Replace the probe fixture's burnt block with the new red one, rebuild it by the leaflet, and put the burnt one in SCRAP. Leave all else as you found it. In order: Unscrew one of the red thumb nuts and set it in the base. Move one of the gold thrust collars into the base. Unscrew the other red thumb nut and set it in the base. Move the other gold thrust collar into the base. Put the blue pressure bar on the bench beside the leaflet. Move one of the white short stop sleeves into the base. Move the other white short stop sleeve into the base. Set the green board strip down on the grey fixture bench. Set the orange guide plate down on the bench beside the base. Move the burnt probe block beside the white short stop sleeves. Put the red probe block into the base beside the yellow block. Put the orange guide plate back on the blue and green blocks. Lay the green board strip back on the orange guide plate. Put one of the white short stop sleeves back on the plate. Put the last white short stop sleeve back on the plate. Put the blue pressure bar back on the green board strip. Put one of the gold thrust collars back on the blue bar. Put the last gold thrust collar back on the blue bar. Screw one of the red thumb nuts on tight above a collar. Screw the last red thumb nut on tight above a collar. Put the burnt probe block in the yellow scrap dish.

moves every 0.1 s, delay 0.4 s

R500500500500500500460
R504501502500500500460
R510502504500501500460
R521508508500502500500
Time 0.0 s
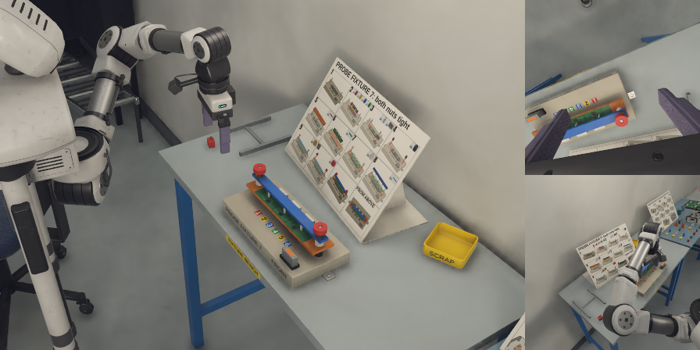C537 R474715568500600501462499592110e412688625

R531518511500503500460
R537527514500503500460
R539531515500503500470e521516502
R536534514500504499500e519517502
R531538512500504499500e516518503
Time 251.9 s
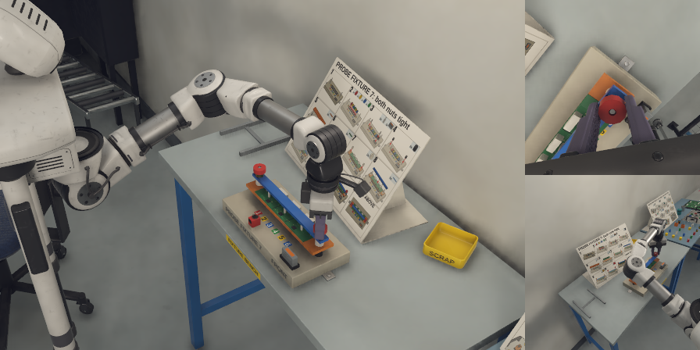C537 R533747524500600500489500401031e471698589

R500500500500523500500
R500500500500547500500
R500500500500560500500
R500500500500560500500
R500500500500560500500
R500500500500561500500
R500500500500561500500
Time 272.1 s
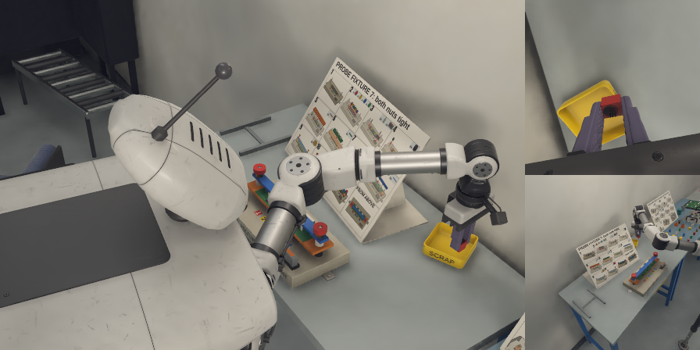C537 R611755524499600500421500439023e522711524

hold
hold
R499507499
R499515498
R498522498
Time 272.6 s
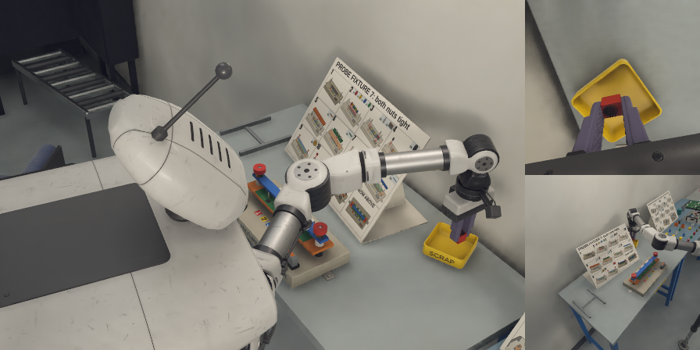C537 R614759533499600501415500447023e526714523

R498522499
R499517500
R500511500499500499513
R500505499
R500502500500500500500
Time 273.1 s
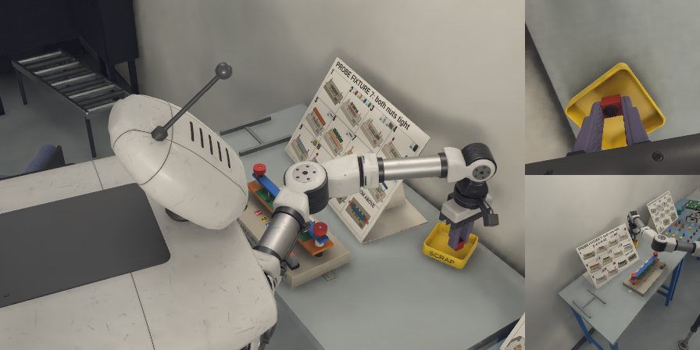C537 R613765533499600501415500447023e525716524

hold
R500500500
hold
hold
hold
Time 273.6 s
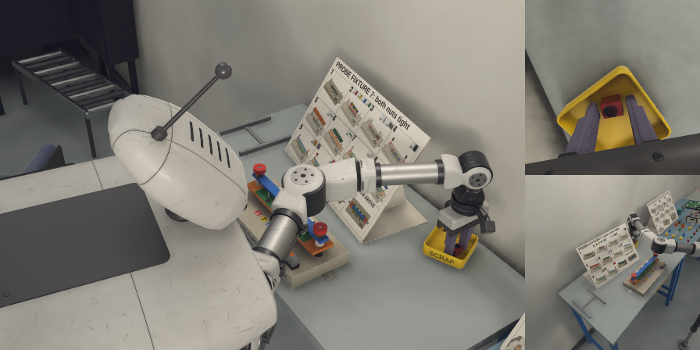C537 R613769533500600500415500447036e524719525

R500489500
R500477499500500500540
R499464497500500500540
R497459494500500500540
R494457487500500500540
R490461480500500500540
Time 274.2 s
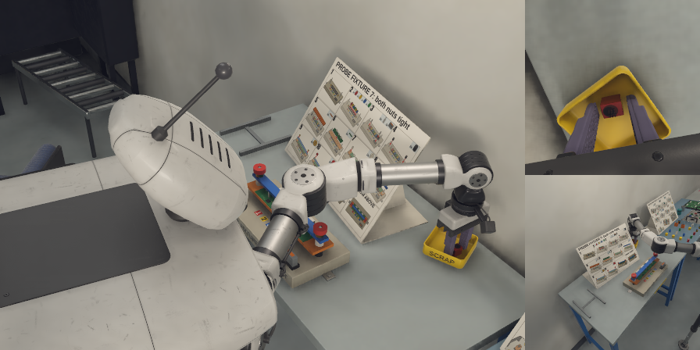C537 R613768533500600500415500447036e524718525

R487468474500500500532
R486475472
R488485476
R491493482
R495499492
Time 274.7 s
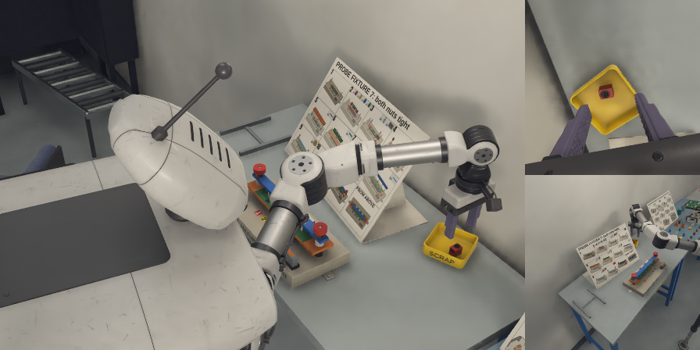C537 R611749528500600501415500447063e523709523

hold
R500500499
hold
hold
hold
